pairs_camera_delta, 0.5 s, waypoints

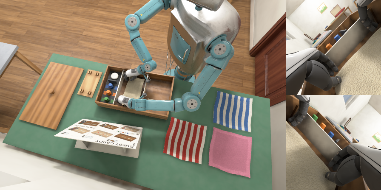R -99 -115 1160, -22 35 91, -97 -12 -19, 14, tips 15 34 123, 21 63 125, 4 64 125. L -138 53 1094, -19 27 94, 91 42 7, 13, tips 16 -35 123, 21 -63 125, 4 -63 125. Base. Camera 1063, -4 -37 -93

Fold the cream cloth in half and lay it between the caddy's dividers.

R: position x=+1 y=+0 z=-2 grip=+16 thumb thumb_x=+0 thumb_y=-14 thumb_z=+1 index index_x=+0 index_y=+3 index_z=+0 middle middle_x=+0 middle_y=+2 middle_z=+0 | L: position x=+0 y=-1 z=-1 grip=+19 thumb thumb_x=-3 thumb_y=+16 thumb_z=+1 index index_x=+0 index_y=-3 index_z=+0 middle middle_x=+0 middle_y=-3 middle_z=+0 | base forward=+0 left=+0 turn_left=+0.0
